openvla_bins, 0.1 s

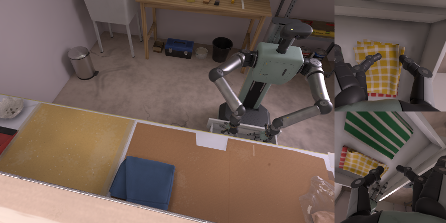R 482 177 1580, 12 55 83, -46 -70 54, 29, tips 0 -24 145, 23 102 130, 0 22 147, -23 103 129. L 749 231 1671, 1 45 89, 98 19 -10, 41, tips 0 30 145, 23 -102 129, 0 -28 147, -23 -99 132. Base. Camera 1979, 1 -61 -79

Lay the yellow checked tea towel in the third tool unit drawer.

128 128 128 128 128 128 58 128 128 128 128 128 128 128 128 128 128 128 128 131 131 132 128 130 127 82 128 128 128 128 128 128 128 128 128 128 128 128 128 128 128
